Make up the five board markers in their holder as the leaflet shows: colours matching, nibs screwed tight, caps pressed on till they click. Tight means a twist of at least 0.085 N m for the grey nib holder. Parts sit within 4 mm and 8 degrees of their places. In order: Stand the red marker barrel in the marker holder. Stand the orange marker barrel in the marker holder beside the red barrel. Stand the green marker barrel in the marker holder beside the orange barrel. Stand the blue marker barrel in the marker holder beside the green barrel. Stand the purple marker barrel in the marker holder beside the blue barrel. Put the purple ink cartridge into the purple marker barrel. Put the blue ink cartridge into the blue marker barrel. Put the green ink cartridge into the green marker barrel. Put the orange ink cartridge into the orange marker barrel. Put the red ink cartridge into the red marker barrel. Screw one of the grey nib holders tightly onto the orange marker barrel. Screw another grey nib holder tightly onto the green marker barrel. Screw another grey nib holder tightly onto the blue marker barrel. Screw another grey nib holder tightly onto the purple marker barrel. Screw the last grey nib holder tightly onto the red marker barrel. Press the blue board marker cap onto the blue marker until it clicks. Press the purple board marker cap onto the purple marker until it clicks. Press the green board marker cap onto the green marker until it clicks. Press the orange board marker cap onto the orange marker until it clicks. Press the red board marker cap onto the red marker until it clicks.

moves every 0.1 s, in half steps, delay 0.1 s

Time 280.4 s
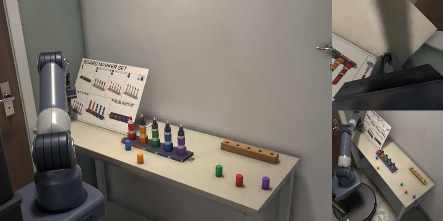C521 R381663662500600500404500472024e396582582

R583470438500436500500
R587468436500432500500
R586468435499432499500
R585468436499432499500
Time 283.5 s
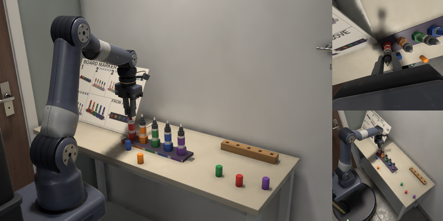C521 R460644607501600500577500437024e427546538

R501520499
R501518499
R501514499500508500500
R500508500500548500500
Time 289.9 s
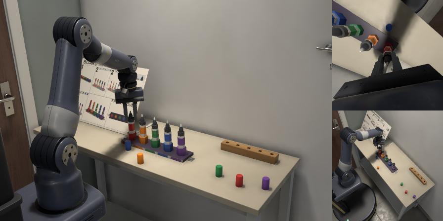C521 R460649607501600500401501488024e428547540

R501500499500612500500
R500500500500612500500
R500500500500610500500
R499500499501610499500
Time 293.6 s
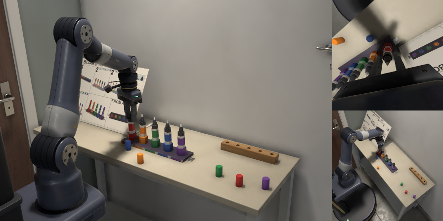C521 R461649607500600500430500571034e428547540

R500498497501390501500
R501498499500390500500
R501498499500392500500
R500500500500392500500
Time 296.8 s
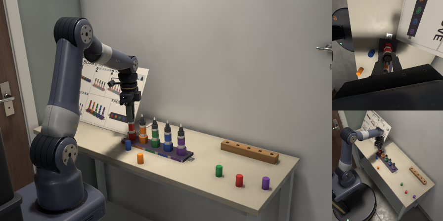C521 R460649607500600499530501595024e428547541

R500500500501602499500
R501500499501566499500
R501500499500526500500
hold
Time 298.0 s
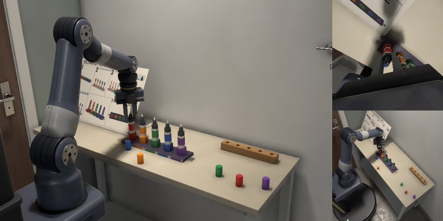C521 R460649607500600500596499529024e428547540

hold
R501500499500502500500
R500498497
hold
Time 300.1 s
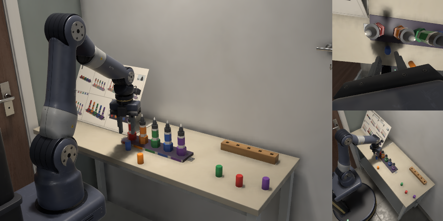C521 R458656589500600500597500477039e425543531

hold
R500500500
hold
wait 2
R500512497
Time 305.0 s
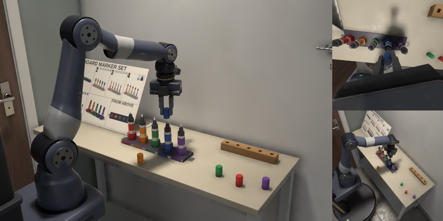C521 R498633579500600499597500477023e436545527

hold
hold
R501508499
R503520497
R503528497
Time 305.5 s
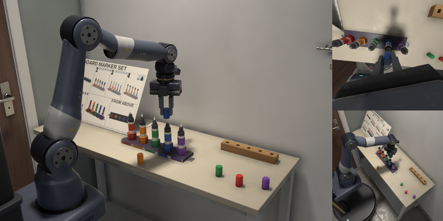C521 R497633579500600499597500477023e437545527

R501530499
R500532500
R500530500501500499500
R499520499
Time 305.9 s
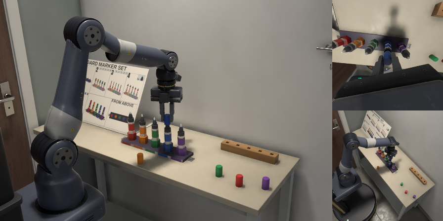C521 R498640579500600499597500477023e439546529

R499512499
R500510500
R500510500
R500506500
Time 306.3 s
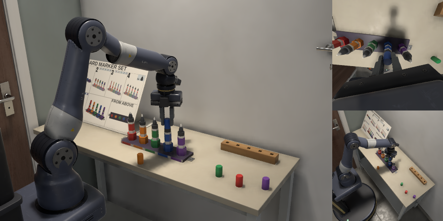C521 R498643579500600500597500477023e440546530

R500500500500500500500
R500494500
R500490500
R500490500
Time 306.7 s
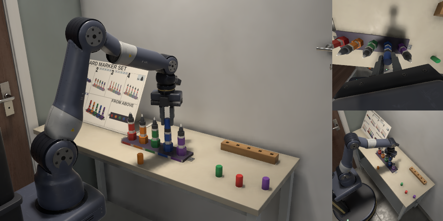C521 R498643579500600499597500477023e439546530

hold
hold
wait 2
R500506500
R500510500501500499516
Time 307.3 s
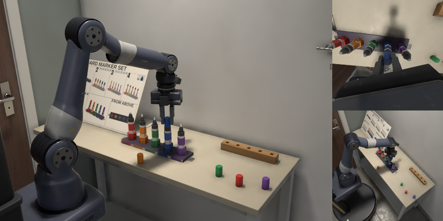C521 R498642579500600499597499477023e439546530

R500508500
hold
hold
hold
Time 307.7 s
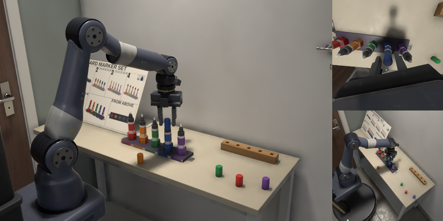C521 R498644579501600499597499477039e440547530

hold
R499482499
R500462497
R504436493
R511418488
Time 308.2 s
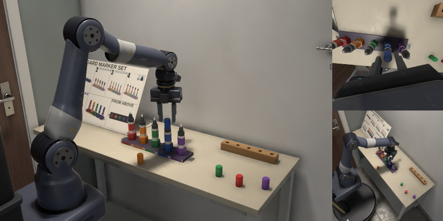C521 R498638579501600500597499477039e438546529

R522420479
R535440467
R550466454
R561490445
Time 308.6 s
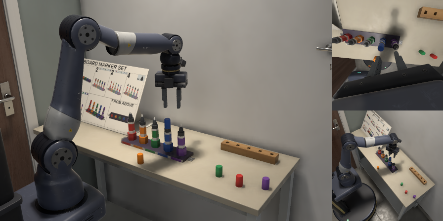C521 R504623573501600500597499477039e436544525

R570512437
R579526431
R579534431501500501500
R579536431
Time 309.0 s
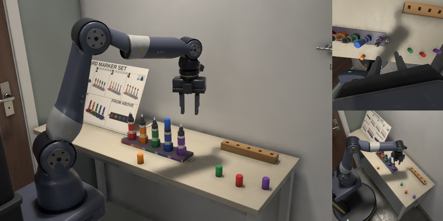C521 R520626559500600500597500477039e444547523

R579536431
R579536431
R577534430
R577534430
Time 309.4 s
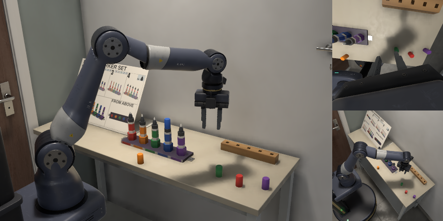C521 R538635544500600500597501477039e458553521

R579536431
R577536432
R579536431
R579534431
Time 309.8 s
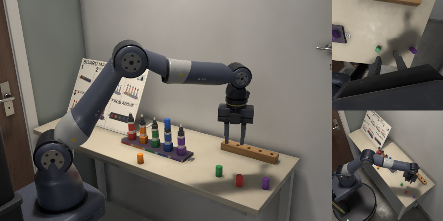C521 R555642529500600500597500477039e472562516

R575534433
R572534436
R556530450
R538528464
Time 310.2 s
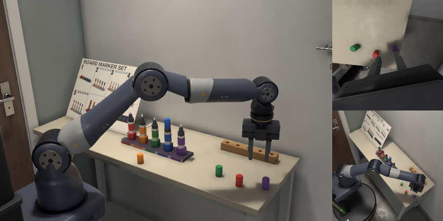C521 R572650515499600500597501477039e486578510

R519528482
R505528494
R500516500
R499504501
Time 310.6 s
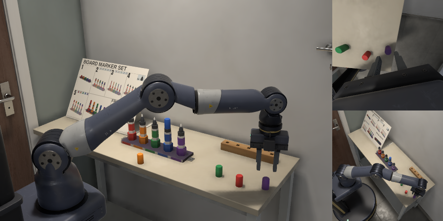C521 R575657511500600500597500477039e491586508

hold
R497498500
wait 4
R497498500
hold
hold
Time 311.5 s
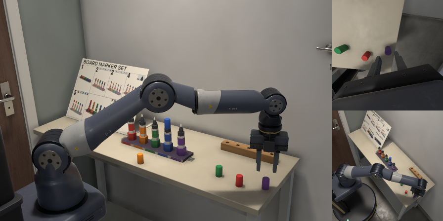C521 R575657511500600500597500477039e491586508

R497514500
R499530499
R499542499
R499546499501500499500
R500542500
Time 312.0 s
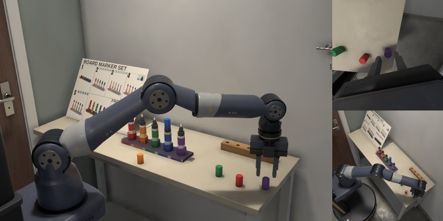C521 R575663511500600500597500477039e492588508

R500534500
R497518500
R497504500
hold
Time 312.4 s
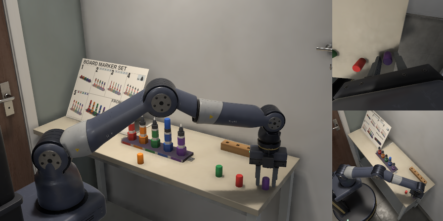C521 R575670511500600501597500477039e493590508

R497498500500500500462
hold
hold
hold
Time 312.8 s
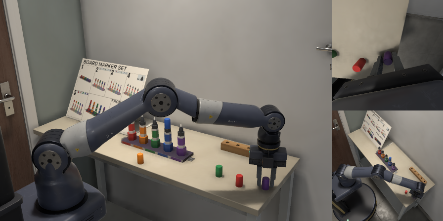C521 R575670511500600501597500477025e493590508

hold
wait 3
R500482500
R497466500
R489458506
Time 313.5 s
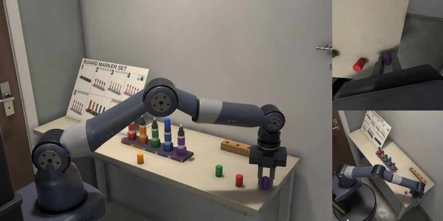C521 R575669511500600500597500477023e493589508

R480458517
R462460533
R444464547
R431462559
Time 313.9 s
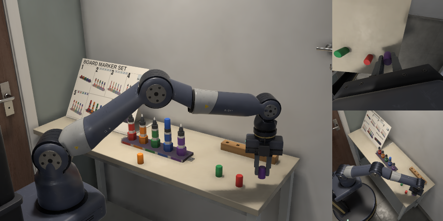C521 R571661515500600501597500477023e488582510

R425462565
R424460566
R425460565
R425460565
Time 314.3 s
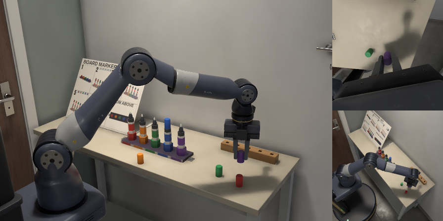C521 R556653529501600500597499477023e476566516

R425460565
R427460563
R427460563
R425460565
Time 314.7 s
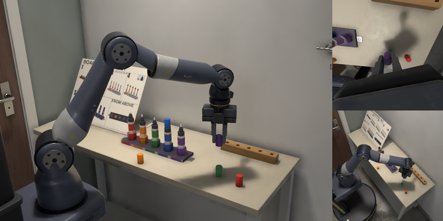C521 R540644543501600500597499477023e462556520

R424460563
R424460563
R428462562
R434464559
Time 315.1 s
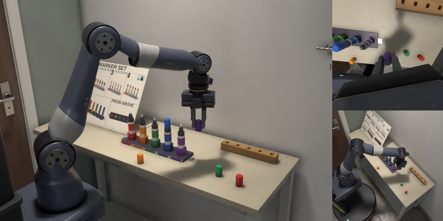C521 R524635557501600500597499477023e450549523

R440470551
R458484535
R476498521
R489514509
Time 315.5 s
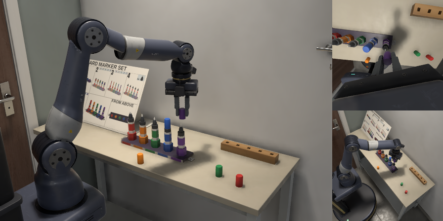C521 R511629568501600501597499477023e441546525

R496524504
R500516500
R501504499
hold
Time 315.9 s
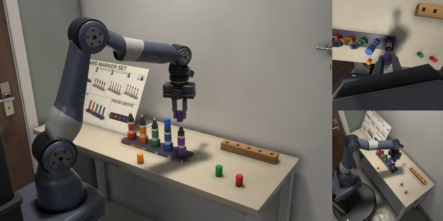C521 R510633570500600501597500477023e442546526

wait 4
R501500499
hold
hold
hold
R500508497
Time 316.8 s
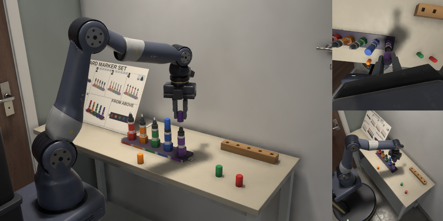C521 R510633570500600501597500477023e442546526

R503518494
R504528496
R501532499
R500532500
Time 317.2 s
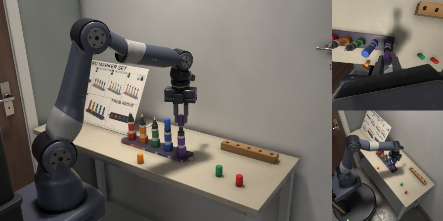C521 R511638569500600501597500477023e443547526

R499528499499500499500
R499520499
R500514500500500500500
R499510499
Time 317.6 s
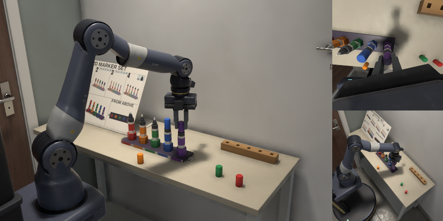C521 R511643569501600500597499477023e445548527

R499510499
R500506497
R500500497
R500494497
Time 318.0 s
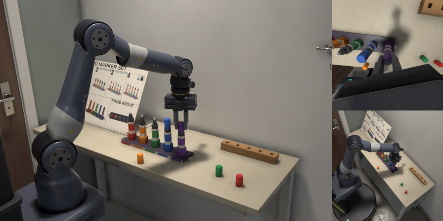C521 R511644569500600501597500477023e446548528

R500490497
R501490499
hold
hold
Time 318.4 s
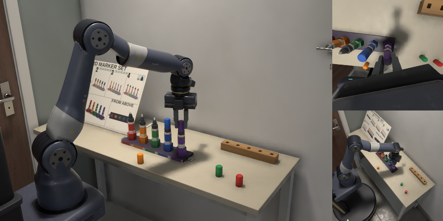C521 R511642569500600501597500477023e445548527

R499498499
hold
hold
hold
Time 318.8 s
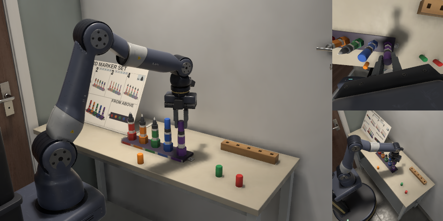C521 R511642569500600500597500477023e445548527

R501506499
R501510499500500500516
R500508497
hold
R499500499
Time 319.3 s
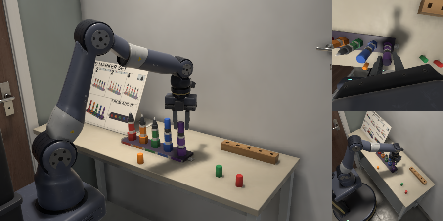C521 R511644569500600500597500477035e446548528

hold
hold
R499484499
R499464499
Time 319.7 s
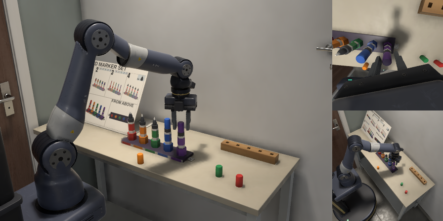C521 R511644569500600500597500477039e446548528

R503444497
R507436490
R516446479
R523466469
